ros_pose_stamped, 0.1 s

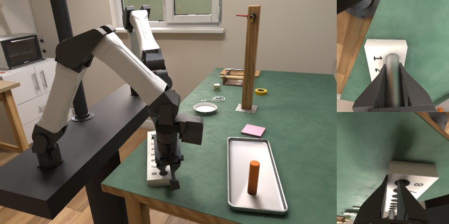R 392 -189 806, -19 44 -88, -92 -39 0, 18. L 278 35 836, 13 -22 -97, 86 51 0, 25. Camera 625 -787 1300, -32 85 -41, 94 33 -5
right_pose: {position: {x: 0.3916, y: -0.1895, z: 0.8057}, orientation: {x: -0.808, y: 0.535, z: 0.205, w: 0.136}}
right_gripper: {position: 0.0177}
left_pose: {position: {x: 0.2778, y: 0.0350, z: 0.8356}, orientation: {x: 0.489, y: 0.862, z: -0.065, w: 0.115}}
left_gripper: {position: 0.0246}

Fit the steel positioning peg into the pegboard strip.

right_gripper: {position: 0.0165}
left_pose: {position: {x: 0.2792, y: 0.0332, z: 0.8489}, orientation: {x: 0.489, y: 0.862, z: -0.066, w: 0.117}}
left_gripper: {position: 0.0146}
